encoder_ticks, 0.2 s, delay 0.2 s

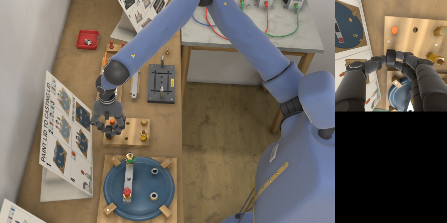R joints 127 22 -128 100 -62 29 -26, 789 -105 80, 0 0 -100, -98 -18 0, 18, tips 0 -22 176, 15 18 178, -15 18 178. Torso joints 498. Base. Camera 467 826 1389, 6 -63 -77, -98 -19 7
3491,2297,594,3188,1343,2378,1749,18,0,-22,176,15,18,178,-15,18,178,498,0,0,2048

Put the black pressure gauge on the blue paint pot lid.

3519,2297,604,3178,1319,2410,1735,3,0,5,163,15,-3,169,-15,-3,169,499,0,0,2048
